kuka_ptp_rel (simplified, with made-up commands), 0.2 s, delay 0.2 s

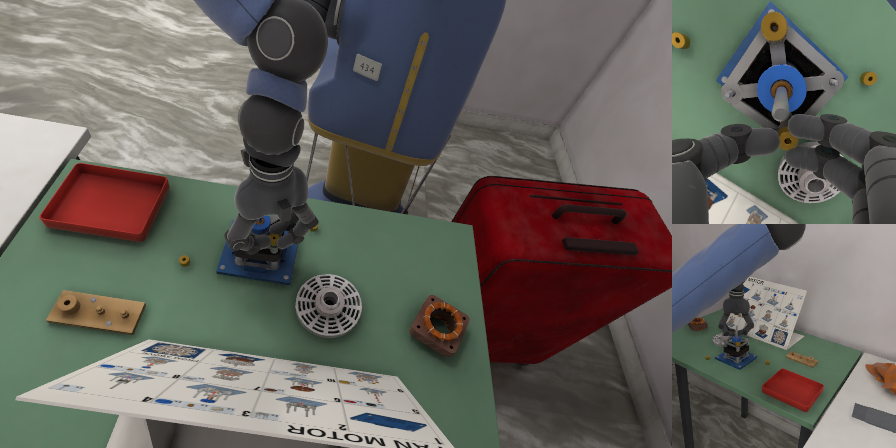R joints 134 27 -122 119 -62 30 41, 640 -86 96, 0 1 -100, -74 67 1, 5, tips 0 -15 157, 15 13 159, -15 12 159. Torso joints 442. Base. Camera 1002 61 688, -60 -7 -80, -29 95 13

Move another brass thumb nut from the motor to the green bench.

PTP_REL {A1 2.13, A2 0.55, A3 0.74, A4 -0.38, A5 -1.33, A6 2.59, A7 -0.88}
GRIP(0.0)
SET_middle({middle_x 0.0, middle_y -1.0, middle_z 0.1})
